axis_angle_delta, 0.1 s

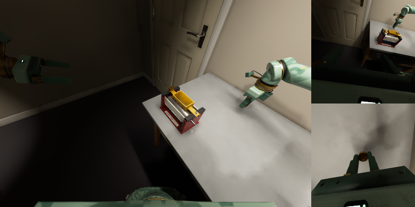R 535 -481 54, 0 0 -100, 44 -90 0, 27. L 538 353 250, 46 -77 -44, -86 -52 0, 110. Base. Head 0 50. Camera 178 0 486, 64 0 -77, 0 -100 0

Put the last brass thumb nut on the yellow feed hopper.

right position: -1.5 4.1 2.4; rotation: 0.00 0.05 1.00 11.4; gripper: 1.8
left position: 0.0 0.0 0.0
base: 0.0 0.0 0.0
head: 0.0 -0.1
